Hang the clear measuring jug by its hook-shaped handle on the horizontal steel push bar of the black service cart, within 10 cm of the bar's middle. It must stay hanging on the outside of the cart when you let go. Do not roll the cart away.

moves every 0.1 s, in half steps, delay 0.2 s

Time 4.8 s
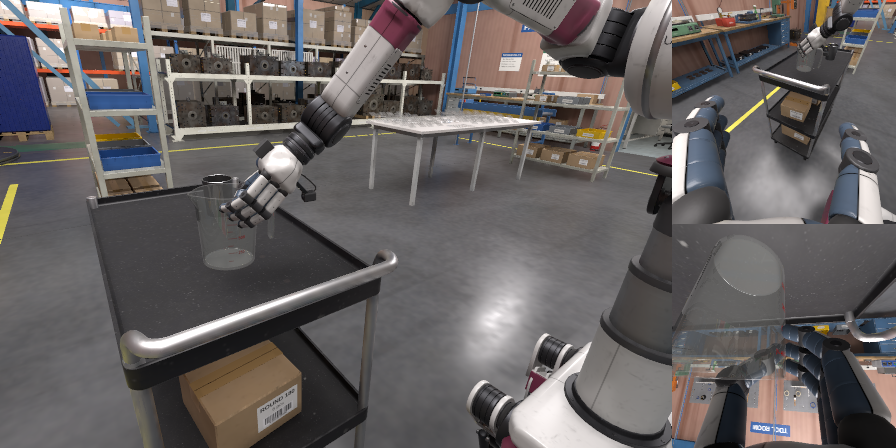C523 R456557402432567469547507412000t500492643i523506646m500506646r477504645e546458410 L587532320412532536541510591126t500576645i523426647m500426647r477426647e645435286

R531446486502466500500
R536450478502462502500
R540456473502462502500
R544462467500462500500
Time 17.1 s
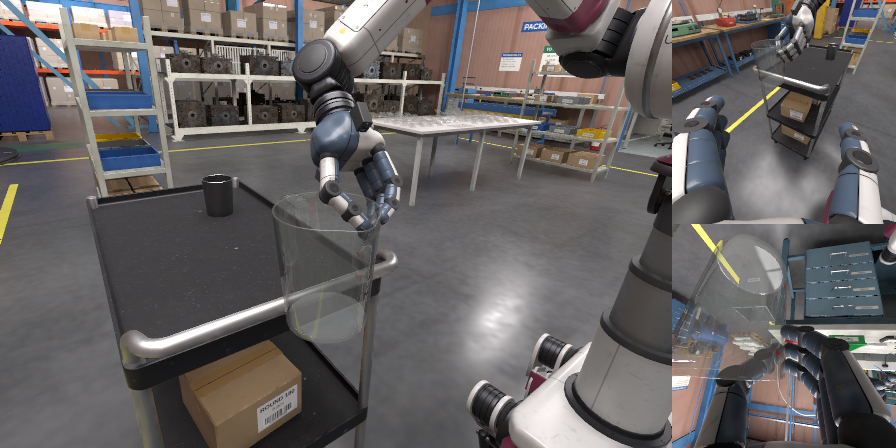C523 R509539350526568431588513545000t500491644i523506646m500506646r477504645e553448404 L587532320412532536541510591126t500576645i523426647m500426647r477426647e645435286

R502562502502500506500
R504566496507502509500
R509566491515502511500e502526478
R509562489519500515500e512518469
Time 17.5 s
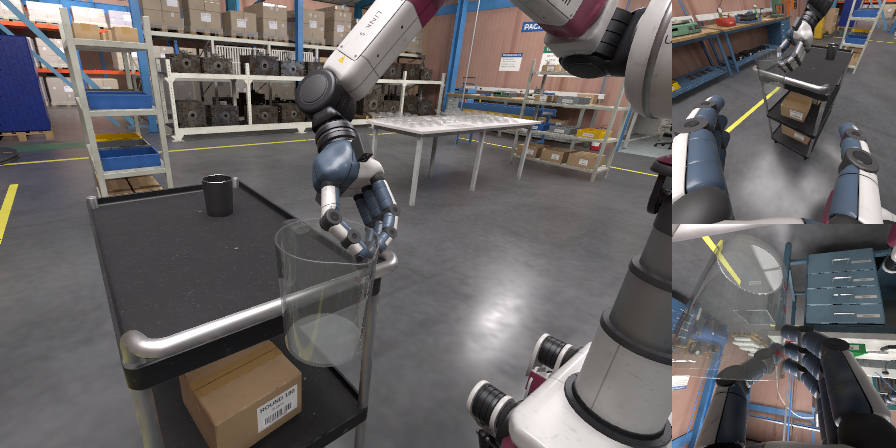C523 R510550351524568431588515545000t500491644i523506646m500506646r477504645e551454403 L587532320412532536541510591126t500576645i523426647m500426647r477426647e645435286

R507558492521500515500
R502554498521500515500
R500550500519500513500
R498544502515500513500
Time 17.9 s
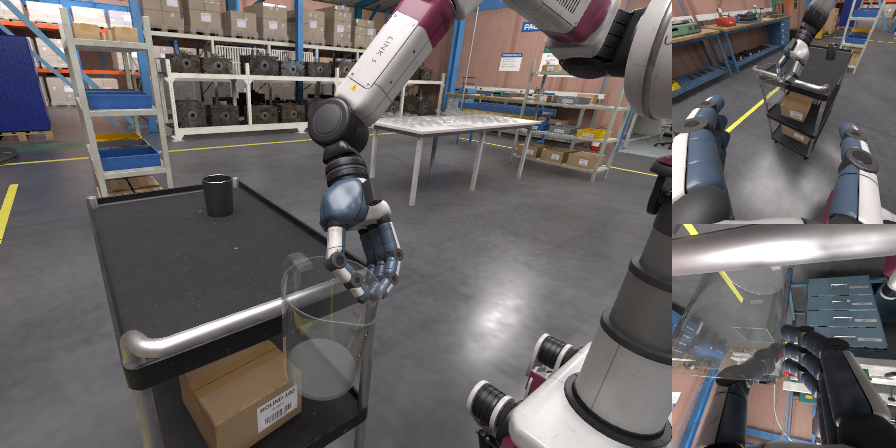C523 R511564349517578440586517547000t500491644i523506646m500506646r477504645e553459397 L587532320412532536541510591126t500576645i523426647m500426647r477426647e645435286

R498540502513502511500
R498534504509502509500
R498528504506500506500
R498524504504500504500
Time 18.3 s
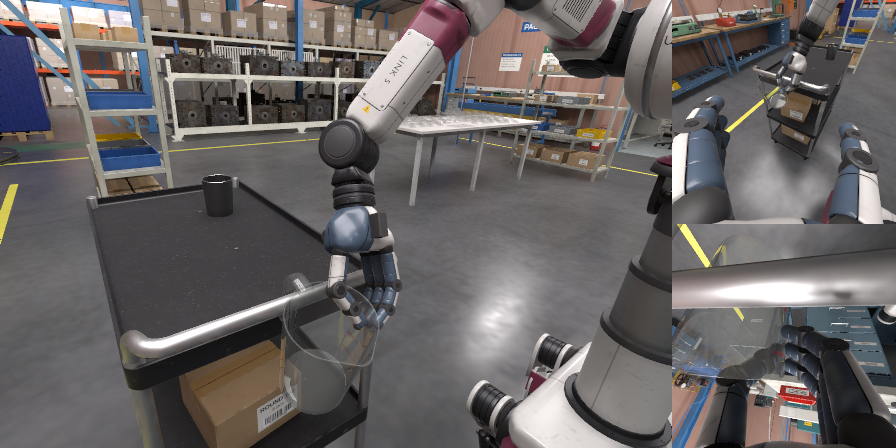C523 R511574350510586450585519549000t500491644i523506646m500506646r477504645e555464391 L587532320412532536541510591126t500576645i523426647m500426647r477426647e645435286

R498518502
hold
R500502502
hold
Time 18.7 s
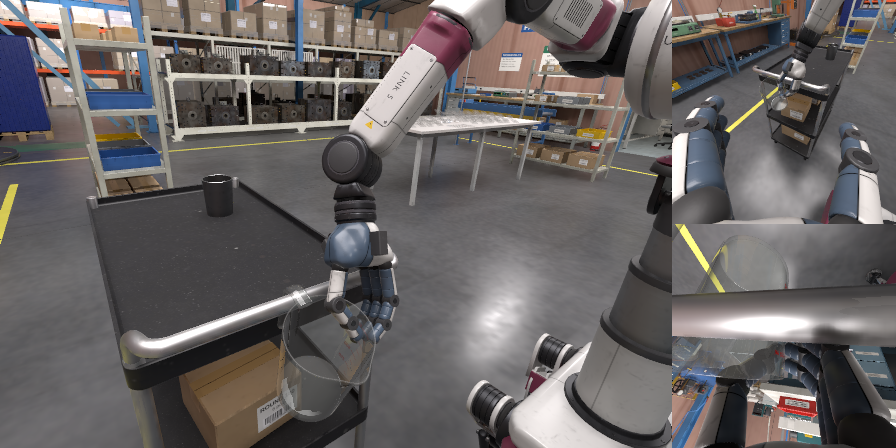C523 R510580350507588453585520550000t500491644i523505646m500506646r477504645e555467390 L587532320412532536541510591126t500576645i523426647m500426647r477426647e645435286

hold
Rt500513494i500492496m500491496r500495498
Rt500503498i500498499m500498499r500499499
Rt500499500i500501500m500501500r500501500
Rt500498500i500503500m500503500r500503500
